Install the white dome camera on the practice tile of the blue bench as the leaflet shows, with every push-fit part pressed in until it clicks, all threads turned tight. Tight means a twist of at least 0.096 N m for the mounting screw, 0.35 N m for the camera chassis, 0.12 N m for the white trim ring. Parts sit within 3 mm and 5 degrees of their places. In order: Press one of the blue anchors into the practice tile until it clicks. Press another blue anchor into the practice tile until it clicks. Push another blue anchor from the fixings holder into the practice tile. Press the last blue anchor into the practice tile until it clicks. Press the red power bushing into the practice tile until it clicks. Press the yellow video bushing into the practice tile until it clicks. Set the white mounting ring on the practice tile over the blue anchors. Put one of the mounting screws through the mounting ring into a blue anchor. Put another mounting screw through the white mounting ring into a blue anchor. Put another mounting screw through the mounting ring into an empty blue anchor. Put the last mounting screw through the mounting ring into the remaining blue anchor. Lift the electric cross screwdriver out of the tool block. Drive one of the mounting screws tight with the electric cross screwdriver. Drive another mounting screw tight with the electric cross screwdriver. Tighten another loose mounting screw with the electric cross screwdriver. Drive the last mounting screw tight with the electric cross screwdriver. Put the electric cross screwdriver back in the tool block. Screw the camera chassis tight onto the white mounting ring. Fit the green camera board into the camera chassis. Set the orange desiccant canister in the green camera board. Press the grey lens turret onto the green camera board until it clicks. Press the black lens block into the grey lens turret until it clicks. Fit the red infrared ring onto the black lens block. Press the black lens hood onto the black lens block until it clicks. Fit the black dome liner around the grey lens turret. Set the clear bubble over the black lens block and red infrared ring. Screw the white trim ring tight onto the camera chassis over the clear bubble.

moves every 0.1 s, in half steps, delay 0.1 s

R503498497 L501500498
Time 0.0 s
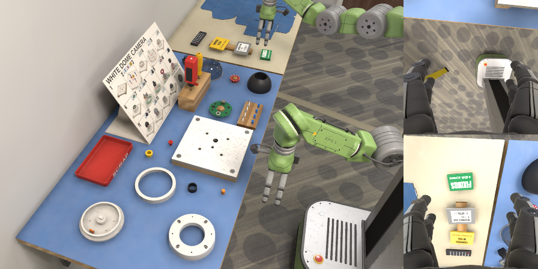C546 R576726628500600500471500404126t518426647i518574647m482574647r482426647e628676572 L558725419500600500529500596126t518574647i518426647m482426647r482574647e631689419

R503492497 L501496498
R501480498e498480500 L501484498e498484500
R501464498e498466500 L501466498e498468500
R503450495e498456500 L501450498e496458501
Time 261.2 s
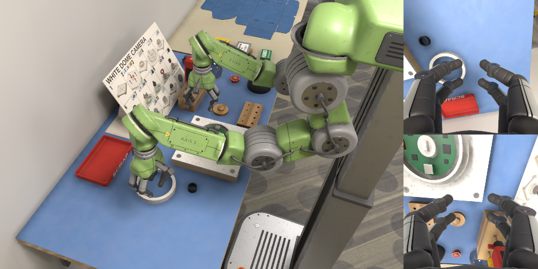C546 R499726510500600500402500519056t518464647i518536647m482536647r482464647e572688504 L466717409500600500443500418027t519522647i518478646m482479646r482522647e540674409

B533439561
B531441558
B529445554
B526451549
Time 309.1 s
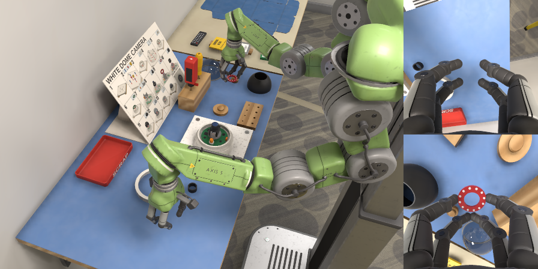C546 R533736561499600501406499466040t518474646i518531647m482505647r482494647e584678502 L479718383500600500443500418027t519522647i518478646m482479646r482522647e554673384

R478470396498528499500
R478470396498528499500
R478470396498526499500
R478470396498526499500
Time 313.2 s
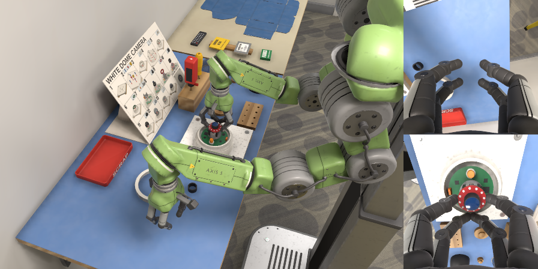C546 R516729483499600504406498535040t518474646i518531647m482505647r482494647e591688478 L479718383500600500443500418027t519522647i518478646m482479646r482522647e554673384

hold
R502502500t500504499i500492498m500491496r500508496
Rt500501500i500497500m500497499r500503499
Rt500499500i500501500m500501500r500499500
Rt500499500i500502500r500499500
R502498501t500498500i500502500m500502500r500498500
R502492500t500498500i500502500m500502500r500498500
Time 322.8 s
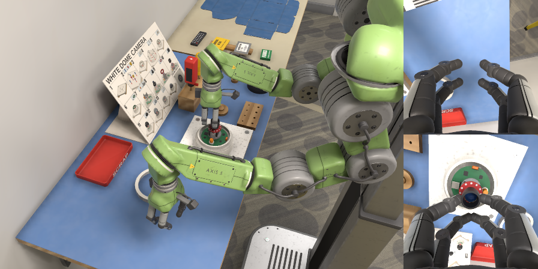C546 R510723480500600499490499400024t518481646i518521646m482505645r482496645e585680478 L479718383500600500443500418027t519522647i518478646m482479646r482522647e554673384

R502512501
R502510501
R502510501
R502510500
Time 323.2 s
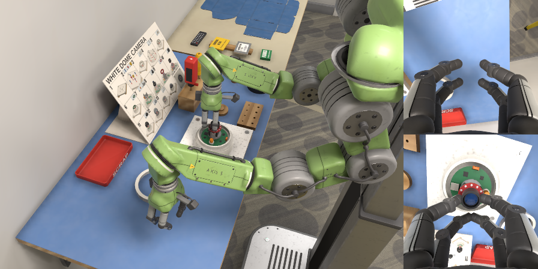C546 R510725480499600499490499400024t518481646i518521646m482505645r482496645e585681478 L479718383500600500443500418027t519522647i518478646m482479646r482522647e554673384

R502514501
R502518501
R502520501
R504520501
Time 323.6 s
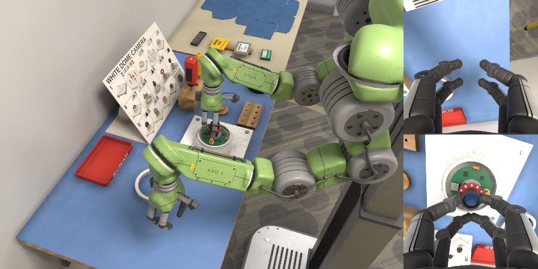C546 R510726480499600499490499400024t518481645i518521646m482505645r482496645e585681478 L479717383500600500443500418027t519522647i518478646m482479646r482522647e554673384

R504520501
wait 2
R504514501
R504510501
R502504501
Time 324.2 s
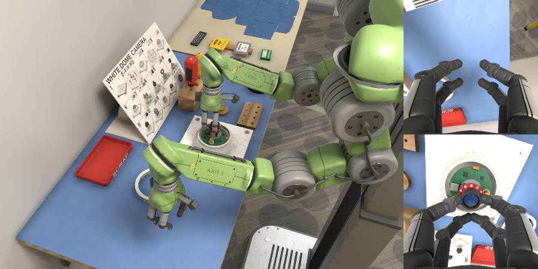C546 R510726480499600499490499400024t518481645i518521646m482505645r482496645e585681478 L479718383500600500443500418027t519522647i518478646m482479646r482522647e554673384

R502500501
R504496501
R504494501
hold
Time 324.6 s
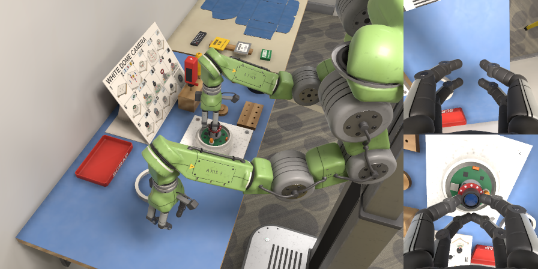C546 R510725480500600499490499400024t518481645i518521646m482505645r482496645e585681478 L479718383500600500443500418027t519522647i518478646m482479646r482522647e554673384

hold
Rt500523490i500465483m500470481r500531480
R502498501t500508497i500487496m500489495r500512495
Rt500499500i500500501m500501500r500499500
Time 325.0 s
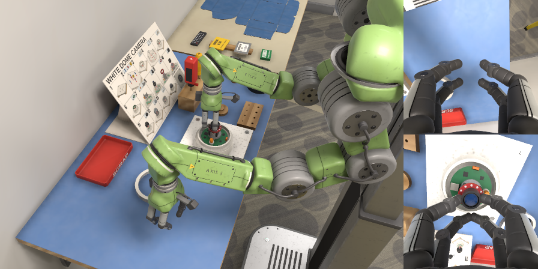C546 R510725480499600499490499400026t518480646i518522647m482506646r482495646e585681478 L479718383500600500443500418027t519522647i518478646m482479646r482522647e554673384

R502496501t500499500i500501500
Rt500498500i500501500m500501500r500498500
R502492501i500501499m500501499r500498499
R502476501t500494500i500504499m500507500r500494500
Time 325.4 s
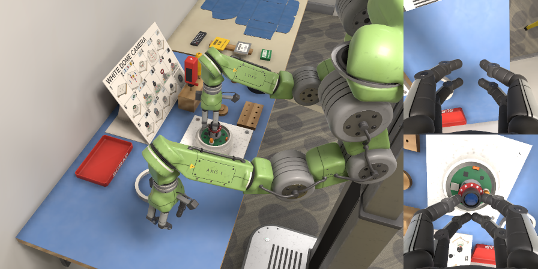C546 R510724480499600499490499400030t518478646i518524647m482508646r482493646e585681478 L479718383500600500443500418027t519522647i518478646m482479646r482522647e554673384

R505458505t500488500i500511499m500519500r500482500
R518452526t500483501i500517499m500526501r500474501
R537460553t500481501i500518500m500527501r500472501
R551480578t500481500i500518500m500524500r500474500e538478512 Le498502500
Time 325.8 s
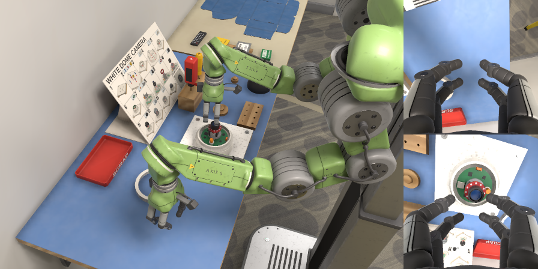C546 R513716486499600499490499400061t518461647i518539646m482530647r482471647e587677479 L479718383500600500443500418027t519522647i518478646m482479646r482522647e554673384

R558498591t500482500i500517500m500521500r500478500
R562510597t500482500i500518500m500520500r500479500
R562516599t500481500i500518500m500520500r500480500
R562518597t500489500i500512500
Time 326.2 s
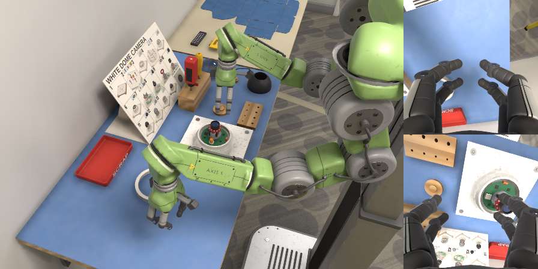C546 R526717508499600499490499400111t518435647i518563647m482558647r482441647e596675481 L479718383500600500443500418027t519522647i518478646m482479646r482522647e554673384

R562518597t500496499i500505499
R562518597t500502500i500499500
R562518597t500503500
R562518597
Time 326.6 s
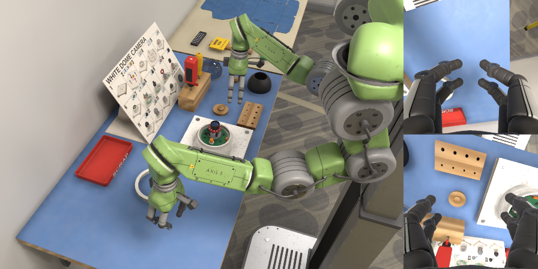C546 R537720525499600499490499400113t518435647i518564647m482563647r482437647e599676482 L479718383500600500443500418027t519522647i518478646m482479646r482522647e554673384

R562518597t500502500i500499500
R562518599
R562518597
R562518597
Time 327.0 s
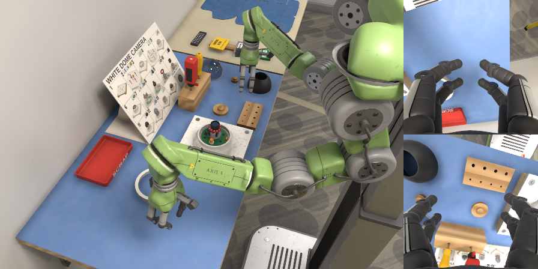C546 R550724545499600498490498400110t518437647i518563647m482563647r482437647e598676487 L479718383500600500443500418027t519522647i518478646m482479646r482522647e554673384

R562518597
R562520597
R559524593
R554532584
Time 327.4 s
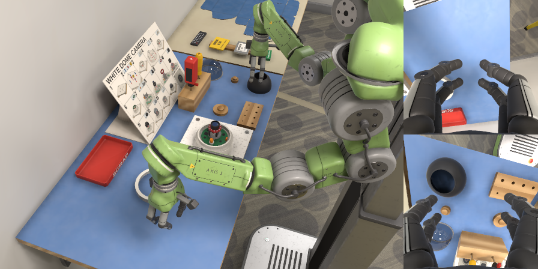C546 R563729567499600498490498400110t518437647i518563647m482563647r482437647e596676497 L479718383500600500443500418027t519522647i518478646m482479646r482522647e554673384

R545540570
R529544545504500499500
R515540521
R505526505
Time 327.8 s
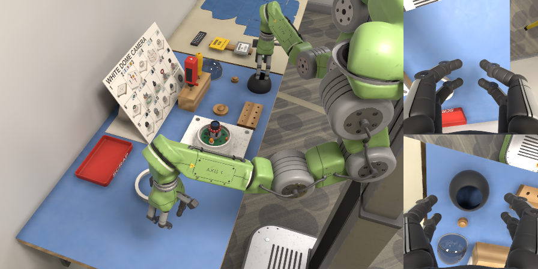C546 R568738575500600499491499400110t518437647i518563647m482563647r482437647e596678504 L479717383500600500443500418027t519522647i518478646m482479646r482522647e554673384

hold
hold
hold
hold
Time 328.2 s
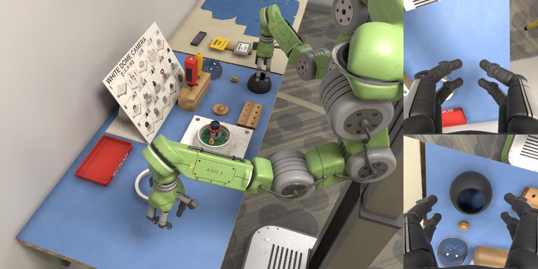C546 R568738575500600500491500400110t518437647i518563647m482563647r482437647e596679503 L479718383500600500443500418027t519522647i518478646m482479646r482522647e554673384

hold
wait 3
R501518498
R503536497
R503548497
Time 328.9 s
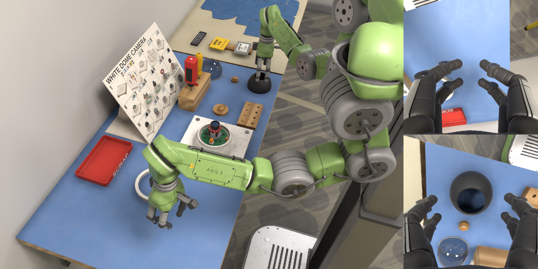C546 R568741575500600500490500400110t518437647i518563647m482563647r482437647e596680503 L479718383500600500443500418027t519522647i518478646m482479646r482522647e554673384

R501550498
R501544498
R501534498
R501518498
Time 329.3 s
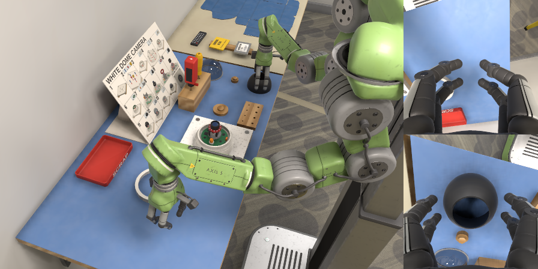C546 R568750575500600500491500400110t518437647i518563647m482563647r482437647e596683503 L479718383500600500443500418027t519522647i518478646m482479646r482522647e554673384

hold
hold
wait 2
Rt500504500i500495500m500496500r500504500
hold
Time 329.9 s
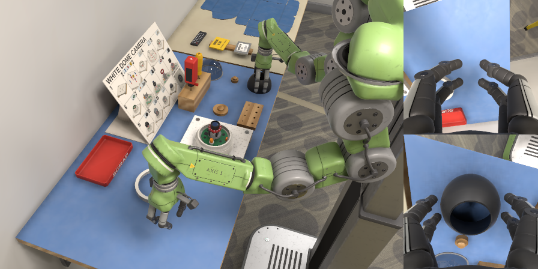C546 R568752575500600500490500400109t518438647i518562647m482563647r482437647e596683503 L479718383500600500443500418027t519522647i518478646m482479646r482522647e554673384

Rt500504500i500495500m500496500
Ri500495500m500495500r500504500
Rt500502500i500495500
Rt500502500i500495500m500495500r500504500
Rt500503500i500495500m500495500r500504500
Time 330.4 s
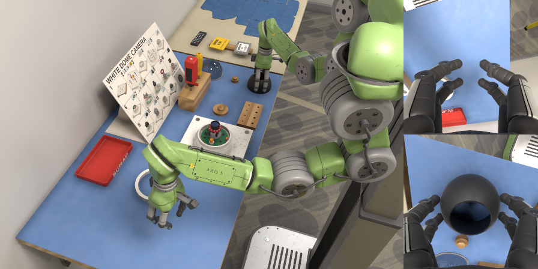C546 R568752575500600500490500400095t518443647i518555646m482554647r482443647e596683503 L479718383500600500443500418027t519522647i518478646m482479646r482522647e554673384

Rt500503500i500499500m500495500r500499500
Rt500503500m500495500
Rt500501500i500496500m500498500r500503500
Rt500504501i500490501m500493501r500509501
Ri500491501
R501488498r500507501
R501468496t500504500
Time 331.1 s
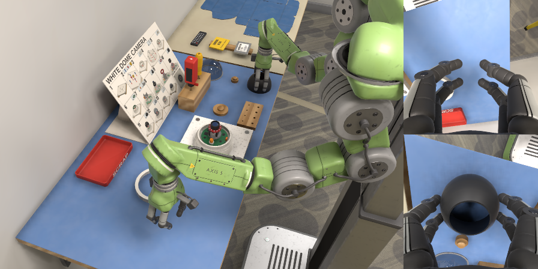C546 R568751575500600500491500400092t518445647i518552647m482552647r482444647e596683503 L479718383500600500443500418027t519522647i518478646m482479646r482522647e554673384

R492452485i500494500
R482444465m500495500
R470448443
R460456423
